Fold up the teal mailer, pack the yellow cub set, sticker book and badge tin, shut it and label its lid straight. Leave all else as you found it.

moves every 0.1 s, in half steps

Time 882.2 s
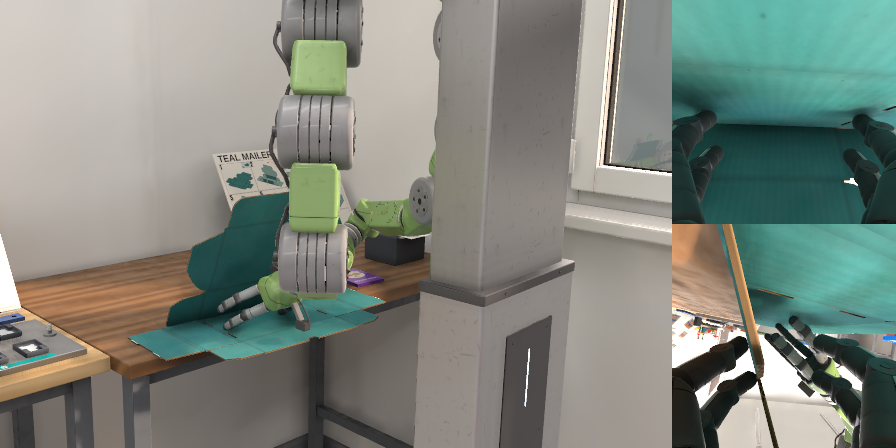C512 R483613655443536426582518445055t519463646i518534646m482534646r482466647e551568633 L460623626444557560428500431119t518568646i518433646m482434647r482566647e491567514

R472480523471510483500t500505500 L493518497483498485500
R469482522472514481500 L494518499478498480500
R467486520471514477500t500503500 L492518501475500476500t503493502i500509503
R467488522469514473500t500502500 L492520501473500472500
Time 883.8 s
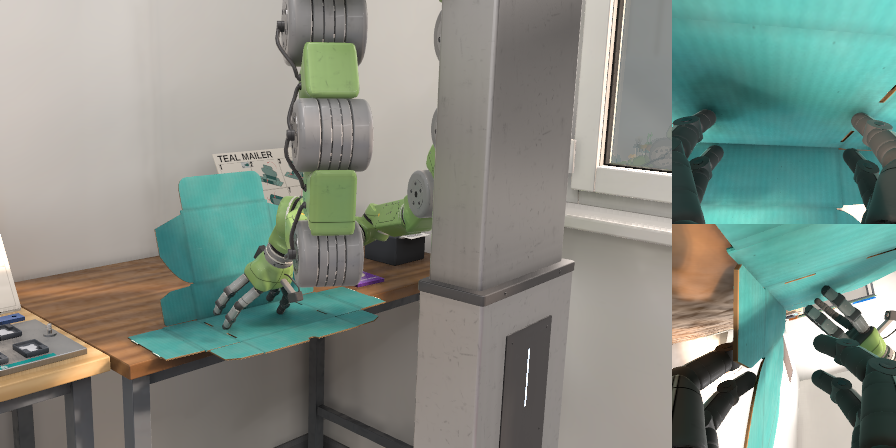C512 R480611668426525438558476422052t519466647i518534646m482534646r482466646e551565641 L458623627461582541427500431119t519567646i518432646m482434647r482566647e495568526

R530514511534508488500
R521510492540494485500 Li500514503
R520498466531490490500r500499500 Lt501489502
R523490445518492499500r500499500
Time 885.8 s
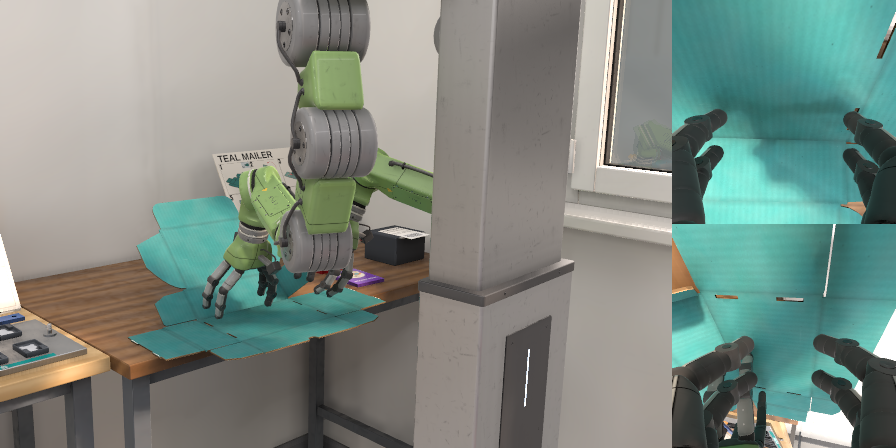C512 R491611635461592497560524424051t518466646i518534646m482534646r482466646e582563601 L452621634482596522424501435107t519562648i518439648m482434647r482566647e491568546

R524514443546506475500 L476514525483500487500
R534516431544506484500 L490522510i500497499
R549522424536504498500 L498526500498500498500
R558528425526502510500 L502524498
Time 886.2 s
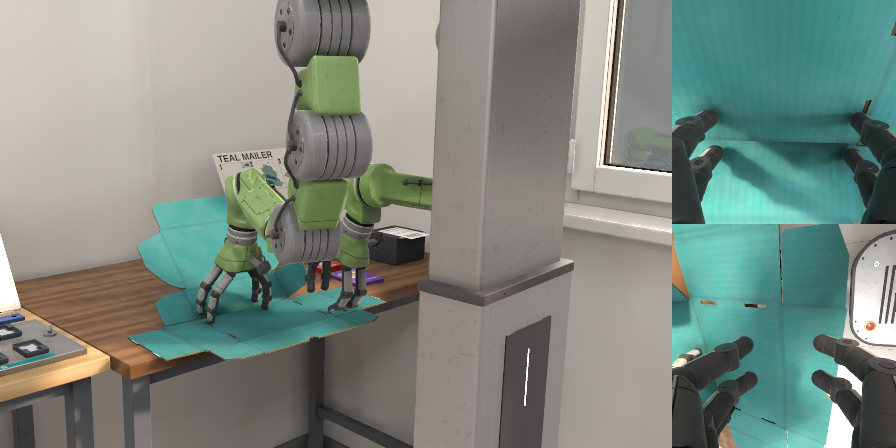C512 R499615622468591526560541431052t518466646i518534646m482534646r482466646e593560618 L449625636487598516424501435116t519566647i518434646m482434647r482566646e487567555

R545544447516500511500 L502516498
R524558473507500507500
R506546491500500502500
L501514496t499500499
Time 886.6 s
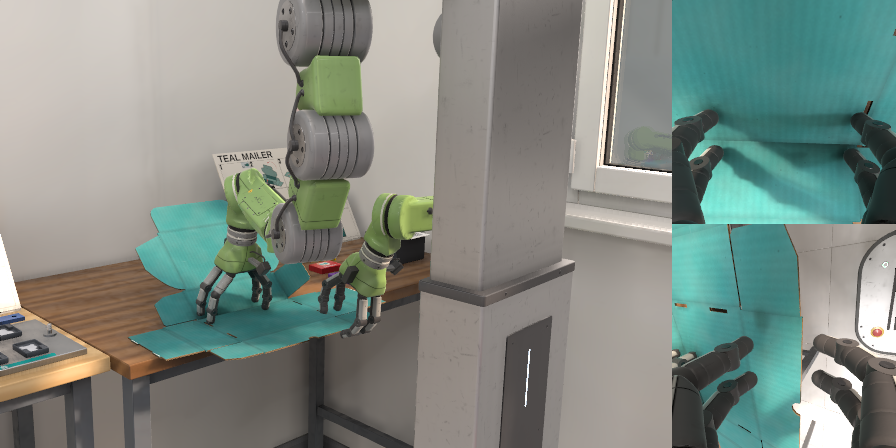C512 R504624617464588531557548433052t518466646i518534646m482534646r482466646e594559631 L449625636487598517424501435116t519566647i518434646m482434647r482566646e487567555

Lt499499500
hold
Li500500501
R500502500
R493512507
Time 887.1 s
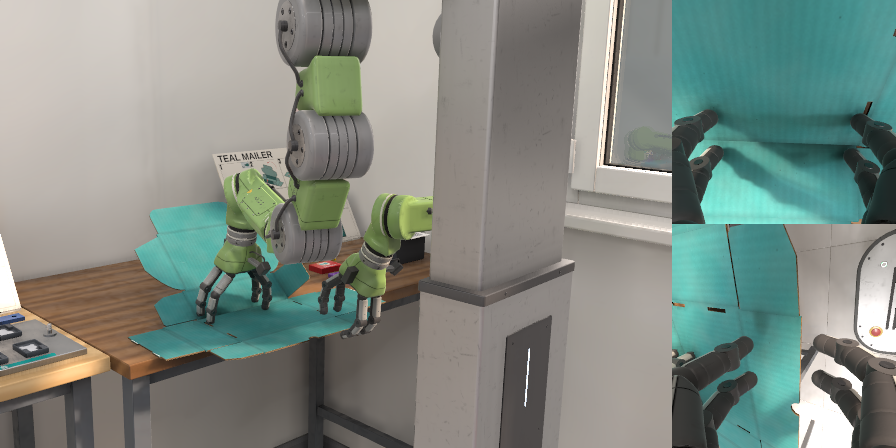C512 R504624617464588531557547433052t518466646i518534646m482534646r482466646e595559631 L449625636488598517424502435117t518566646i518434646m482434647r482566646e487567555

R486522515
R480516524
R475504529
R480484524495500495500
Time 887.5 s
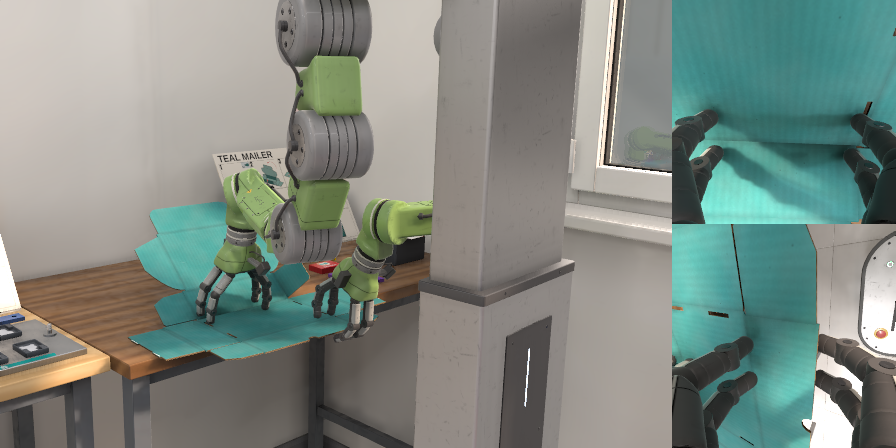C512 R500627621464588531558547433052t518466646i518534646m482534646r482466646e595561625 L449625636488598517424502435116t518566646i518434647m482434647r482566646e487567555

R488468514488500490500 Lt500499501
R488458512481500485500
R485454517476500482500m500497500
R476454525474500478500m500496500
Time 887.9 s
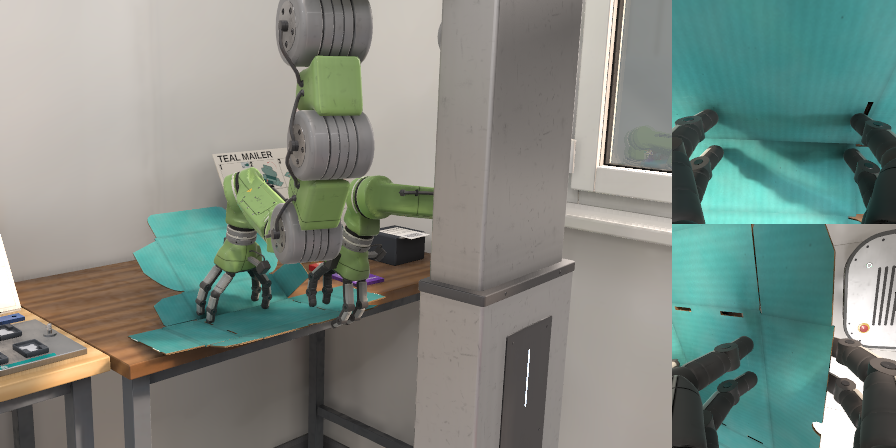C512 R498620624473594519562532428054t518466646i518536647m482538647r482466646e591561616 L449624636488598517424502435117t518566647i518434647m482434647r482566646e487567555

R469458532473500476500i500497500m500494500 L503520495
R461466542473500476500m500492499 Lt501498500
R456474549474500478500i500495500m500491499
R454484551481500483500i500494500m500490499
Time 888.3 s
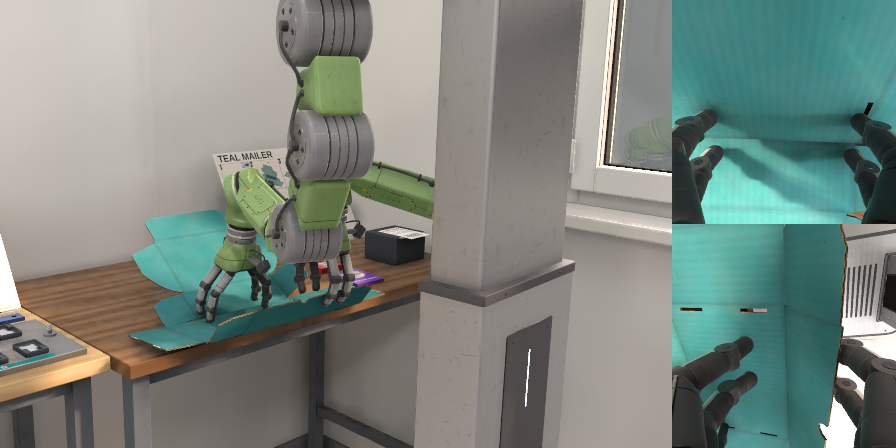C512 R492614630489599500565507425056t518466646i518538647m482539647r482466646e572563611 L449625636488598517424502434117t518566646i518434646m482434647r482566646e487567555

R458490548488500490500m500489499 Li500501501
R463498543495500495500i500493499m500489499
R468504538i500493499m500490499 Lt500499501
R473510531i500493499
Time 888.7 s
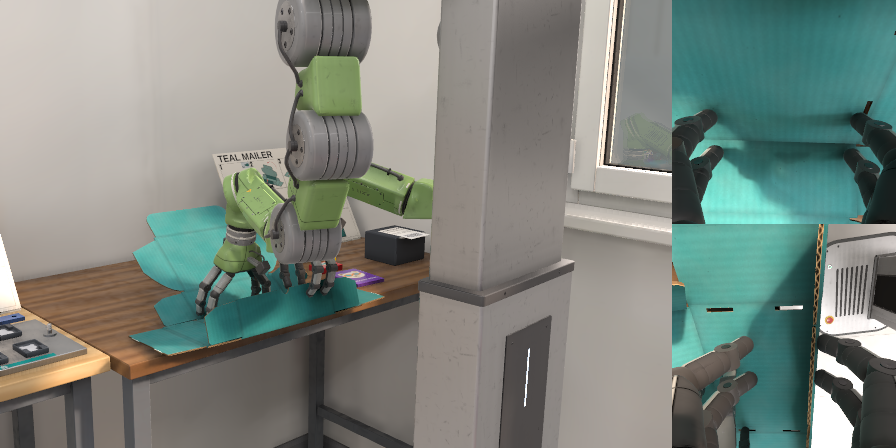C512 R486614638494600495566500425054t518466646i518536647m482535647r482466646e559563615 L449625636488598517424502435117t519566646i518433647m482434647r482566646e487567555

R478514524i500494499m500491498
R483514517 Li500503501
R490510510
R503496495i500496500m500494499
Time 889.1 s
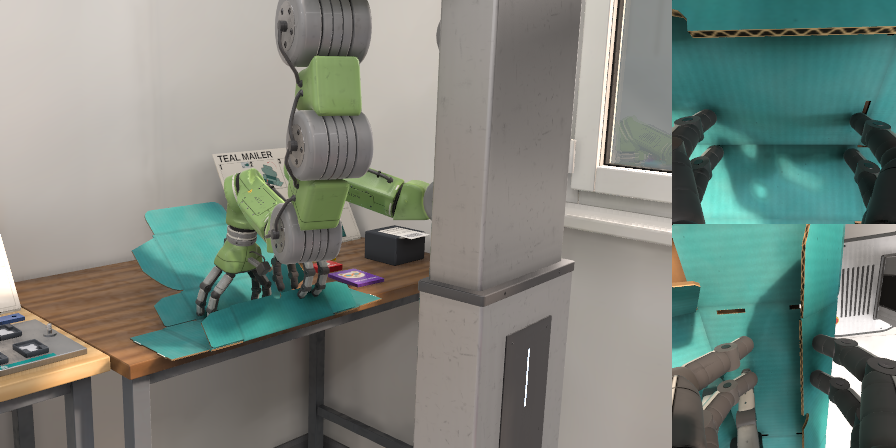C512 R482616643495600495566500425051t518466646i518533646m482532646r482466646e555564616 L449625636487598517424501435117t519566647i518432646m482434647r482566646e487567555

R517482481 Li500504501
R529478466i500498500m500497500
R533484458
R535492457502500502500i500501500m500499500 Li500505501
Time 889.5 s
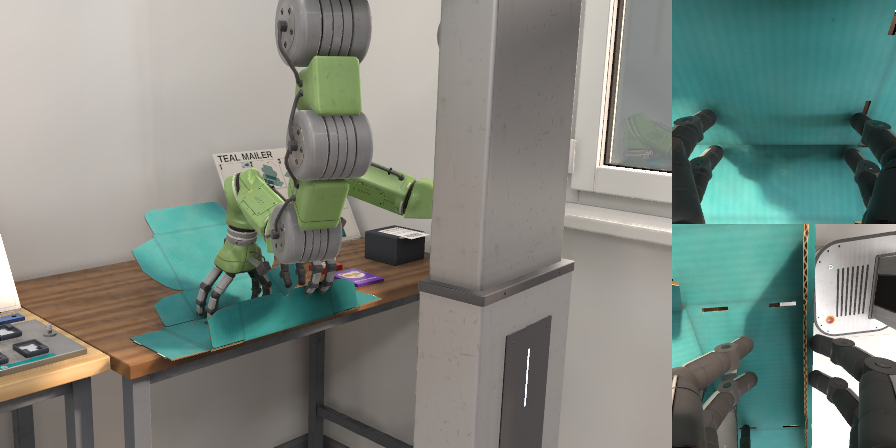C512 R487613637494600495566501424048t518466646i518530646m482530646r482466646e561563614 L449625636487598517424501435117t519566647i518433646m482434647r482566646e487567555

R532500462507500505500i500503500
R520502476m500501500
Ri500503500 Li500505502
Rm500502500 Li500506502
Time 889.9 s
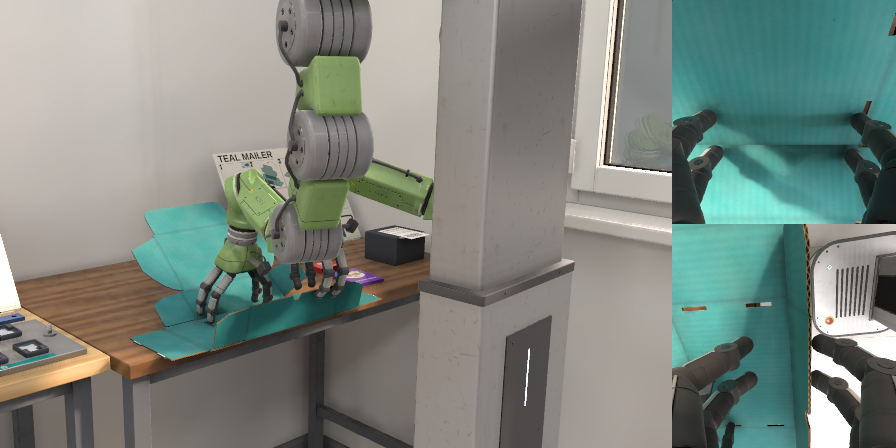C512 R491613632491600499566505425051t518466646i518533646m482531646r482466646e569563612 L449625637487598517424501435117t519566647i518433646m482434647r482566646e487567555

Rm500502500 Lt500499500
R500500498
Rm500502500
hold
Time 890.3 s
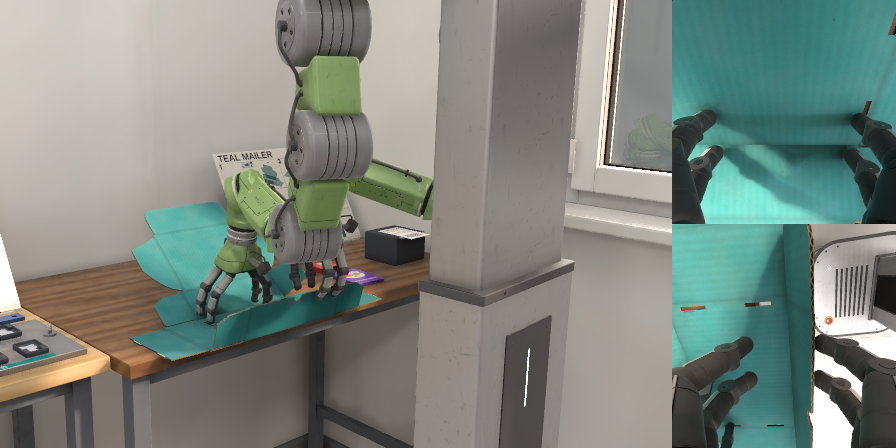C512 R491613632492600498566504425051t518466646i518534646m482533646r482466646e569563612 L449625636487598517424501435117t519566646i518433646m482434647r482566646e487567555

R500500500 Li500507502
hold
Rm500500501
R507502507500500502500t500496500i500504500m500504501r500496500 Lr500499501
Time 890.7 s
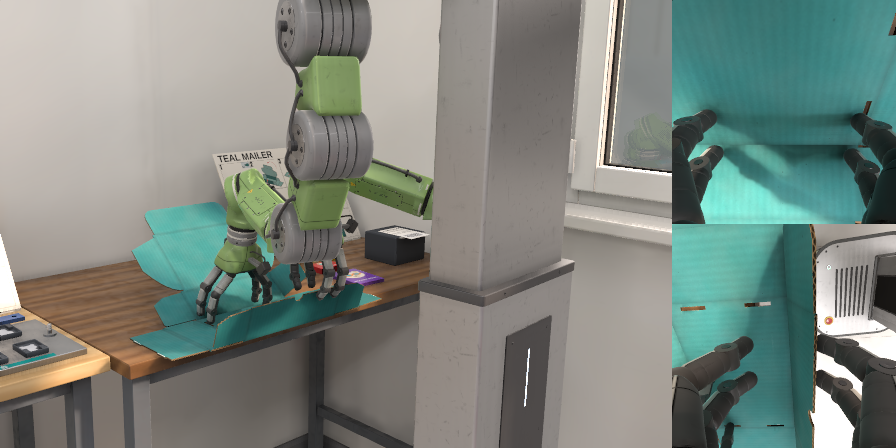C512 R491613632492600498566504425052t518466646i518534646m482535647r482466646e569563612 L449625636487598517424501435117t518566646i518433646m482434647r482566646e487567555

R527510524499500504500m500505500 Lt500498501i500508503
R544518541499500506500i500504500m500503500
R551520546499498506500
R551520548499498508500m500499500 Lr500499500
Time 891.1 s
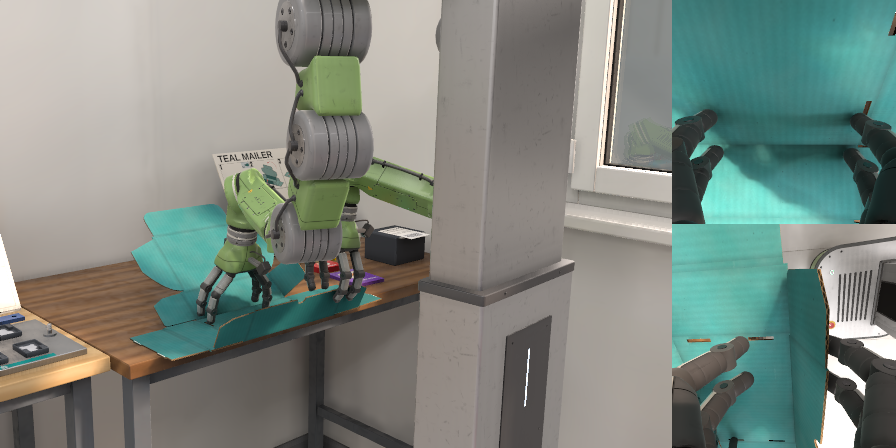C512 R500616640487599497566506425059t518462646i518538646m482539647r482463646e574563607 L449625636487598517424502435117t518566647i518433647m482434647r482566647e487567555

R551520548497498509500 Li500508502
R549522548497500509500
R542522553495500509500 Li500509502
R524518557493498507500
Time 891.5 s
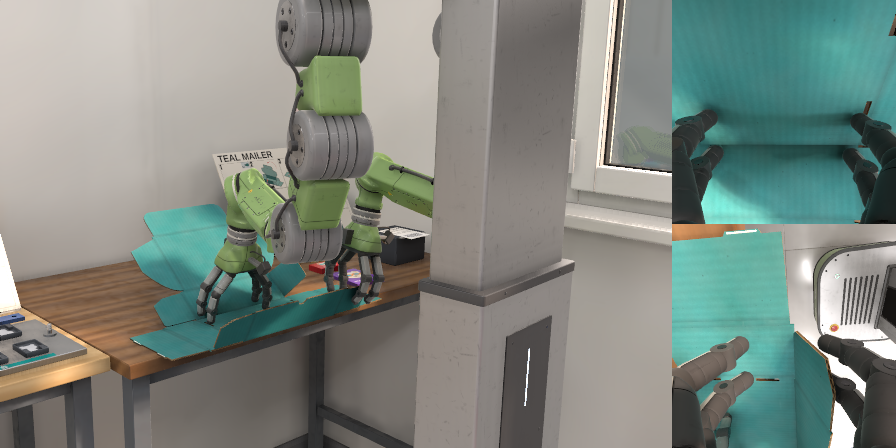C512 R509621651480598493566508425059t518462646i518538646m482538647r482463646e575564600 L449625637487598517424502435117t518566647i518433647m482434647r482566647e487567555

R492508556495498505500
R462500551497500505500e457516546
R444496538497500505500e460514550
R435494522493500507500e464508547 Lr500501500
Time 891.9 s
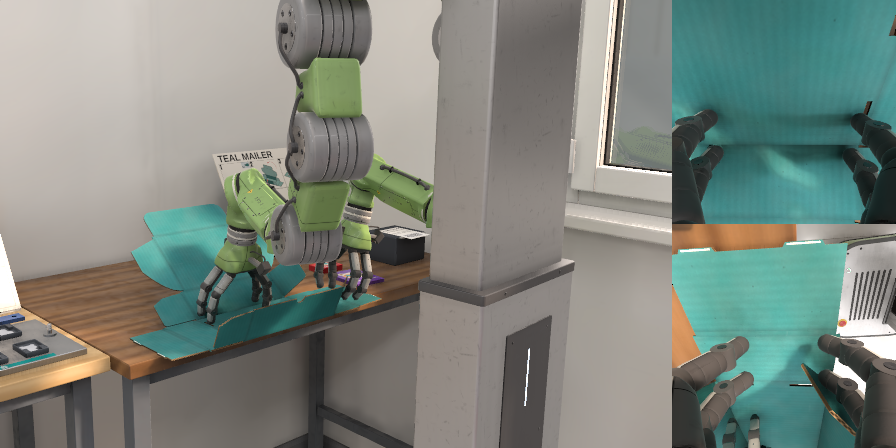C512 R501621660476597489566508425059t518462646i518538646m482540647r482462646e566567607 L449625637488598517424502435117t518566647i518433647m482434647r482566647e487568555

R433492500490498512500e472502536 Li500509502
R438488481488498514500m500497499e483502521
R448482460488500512500m500496499e495500507
R460478448491500506500e504496497 Lt500497501
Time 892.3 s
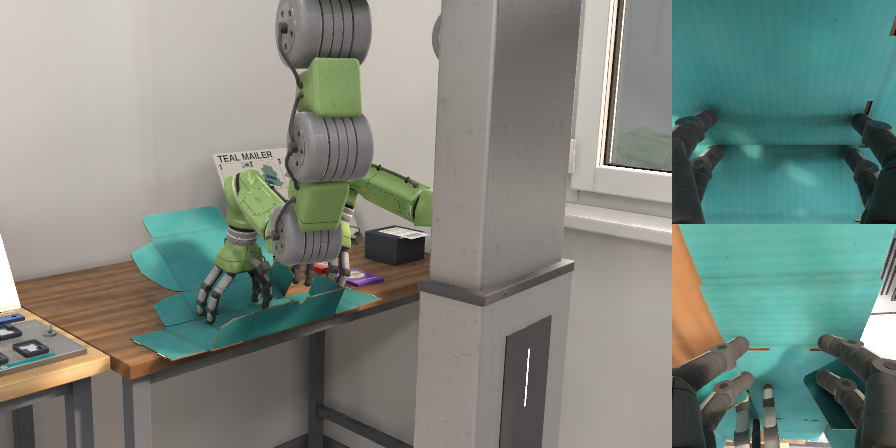C512 R489618655469593481566507425059t518462646i518538646m482537646r482463646e562567612 L449625637488598517424502435117t518567647i518434646m482434647r482567647e487568555

R473480438491500497500e509496494 Li500509502
R483486440493500493500r500499500
R492494457493500495500
R505498491496500501500 L501500494
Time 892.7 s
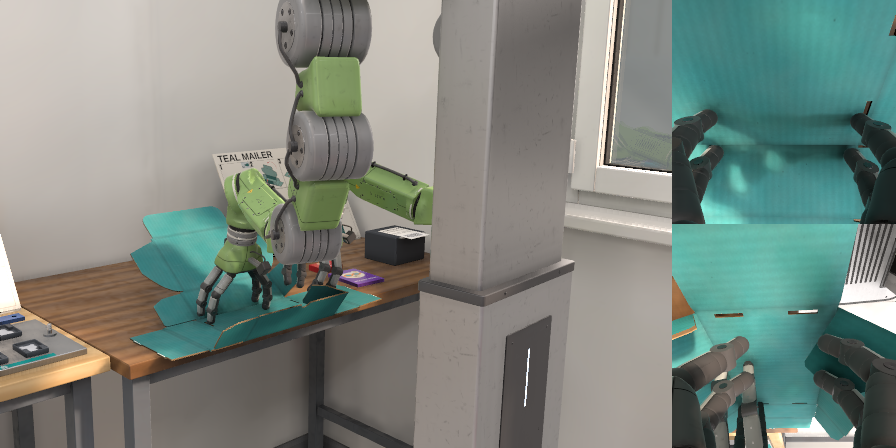C512 R486616645472593477567502425059t518462646i518538646m482536646r482462646e563566612 L449625636487598517424501435117t518566647i518434646m482434647r482567647e487568555

R526498542497500509500m500502500 L501466494i500510502
R546496577497500517500m500502501 L503434493498506502500
R566496584494498521500 L508418488498518500500t500501499i500497499
R578496571485502519500 L517432479496530499500t500502499i500493499
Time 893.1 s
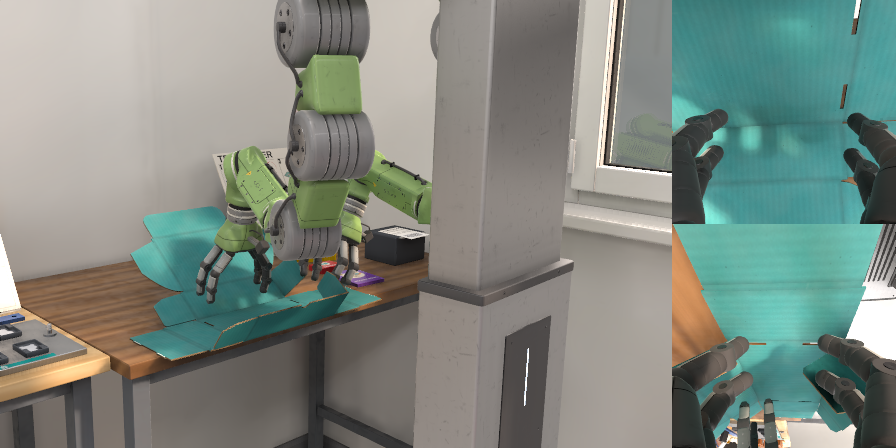C512 R496615660461588472566506425059t518462646i518538646m482538647r482462646e562566612 L450612635489598516419500441108t518564647i518441648m482434647r482567647e487566555

R582496552474514513500 L521458472492542499500i500492499
R577500533464526504500 L523482468489550498500i500495499
R563504509460538493500 L522494466489554498500
R548506494458542483500 L522498466491554497500
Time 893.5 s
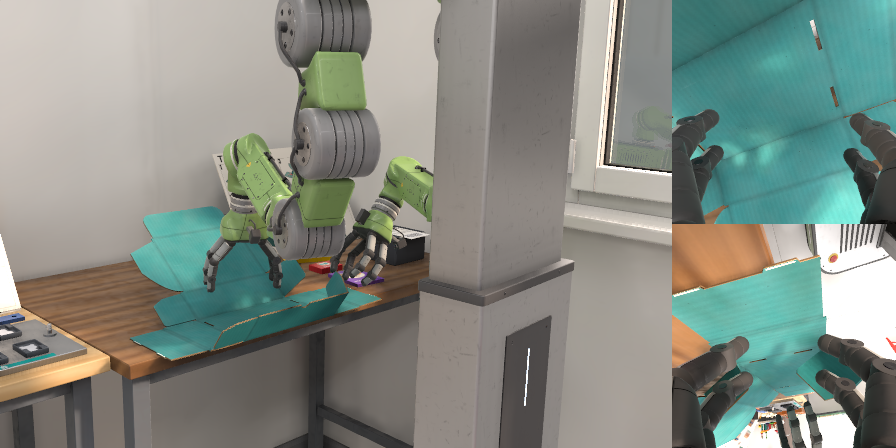C512 R510615665453579460549486414060t518462646i518538646m482538647r482462646e560564615 L455609628495599512403498474115t518566647i518434647m482434647r482567647e488565552

R540506487458544479500 L522496466491554495500
R540504487458544481500 L523496468491554495500
R542504486458544481500 L523496468491554497500
R543504488458544481500 L525496467489554498500
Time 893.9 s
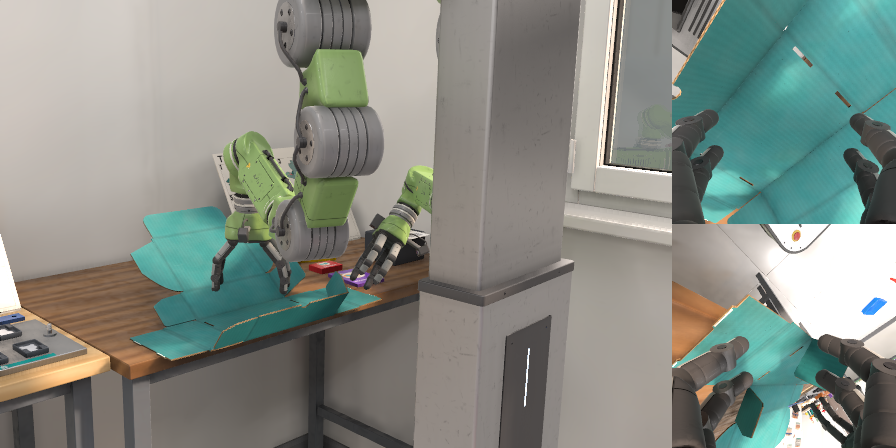C512 R519616662449572453516454413060t518462646i518538646m482538647r482462646e560561616 L460608621501600507401500514116t518566647i518434647m482434647r482567647e490565549

R542504486458544481500 L525496467489552498500
R540506487458544481500 L523498468491552497500
R540506487458544481500e502470512 L522498466491554497500e505500491
R540506487458544483500 L523500468489554496500
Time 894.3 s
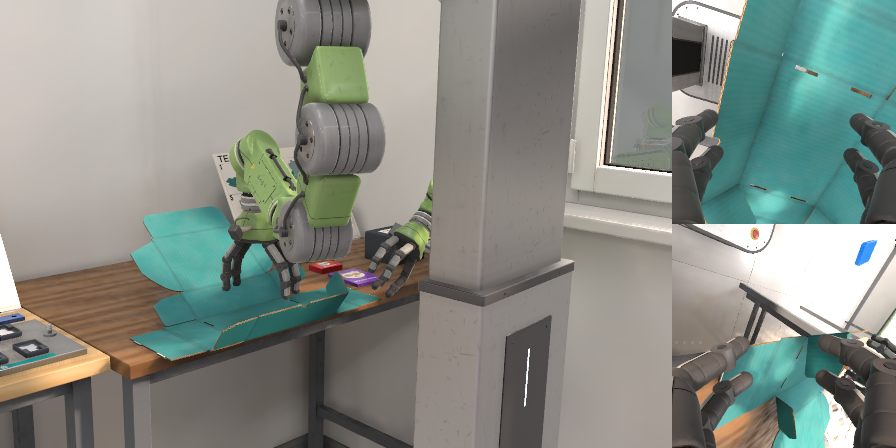C512 R527617660441564450481429432060t518462646i518538646m482538647r482462646e560556617 L465607614504600499414504551116t518566647i518434647m482434647r482567647e491564546

R540506485458544483500 L525508467489552496500
R536524483459542489500 L521526472491544495500
R525558481465540506500e510508521 L513554481493528497500e504502489
R513588479475538519500 L503568493490512492500
